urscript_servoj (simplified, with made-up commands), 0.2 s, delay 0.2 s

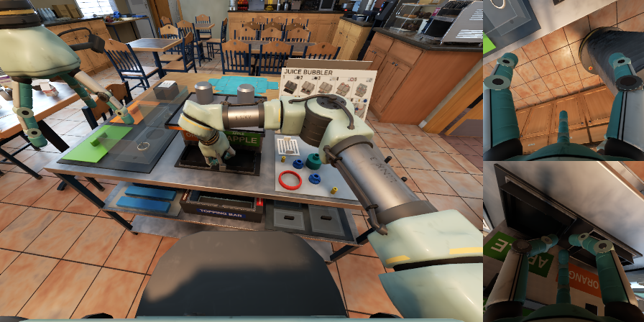R joints 94 -2 -94 88 -147 113 152, 537 76 81, 40 -11 -91, 17 98 -5, 21, tips 0 -19 147, 16 9 147, -16 10 146. L joints 139 54 -107 101 -109 136 -94, 403 322 320, 0 0 -100, 0 -100 0, 142, tips 0 82 147, 71 -41 147, -71 -41 147. Torso joints 244. Base. Camera 106 2 501, 69 0 -72, 0 -100 0
right: servoj([1.6440, -0.0272, -1.6370, 1.5365, -2.5642, 1.9748, 2.6452])
right: rq_move(217)
right: set_thumb([0.000, -0.019, 0.147])
right: set_index([0.016, 0.009, 0.147])
right: set_middle([-0.016, 0.010, 0.146])
left: servoj([2.4232, 0.9428, -1.8726, 1.7661, -1.9083, 2.3798, -1.6341])
left: rq_move(0)
left: set_thumb([0.000, 0.082, 0.147])
left: set_index([0.071, -0.041, 0.147])
left: set_middle([-0.071, -0.041, 0.147])
set_torso([0.244])
set_base([0.000, 0.000, 0.0000])

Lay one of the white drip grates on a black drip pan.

right: servoj([1.7328, 0.1694, -1.6000, 1.8734, -2.5254, 2.0815, 2.7086])
right: rq_move(231)
right: set_thumb([0.000, -0.017, 0.147])
right: set_index([0.014, 0.009, 0.147])
right: set_middle([-0.014, 0.008, 0.147])
left: servoj([2.4223, 0.9416, -1.8721, 1.7654, -1.9080, 2.3792, -1.6333])
set_base([0.000, 0.000, -0.0003])
